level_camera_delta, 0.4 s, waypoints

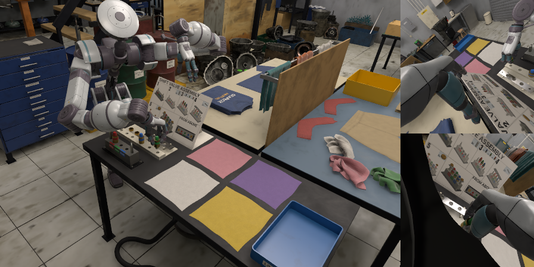R -182 844 1253, 1 100 -1, 65 0 76, 19, tips 22 38 153, 30 76 154, 5 79 155. L -50 598 1546, 0 100 0, -54 0 84, 119, tips 22 14 152, 30 -130 154, 6 -130 154. Base. Camera 941, 3 53 85, 100 -5 0

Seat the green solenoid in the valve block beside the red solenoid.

R468466508500500500485t501515496i499491497m501493498 L500500500
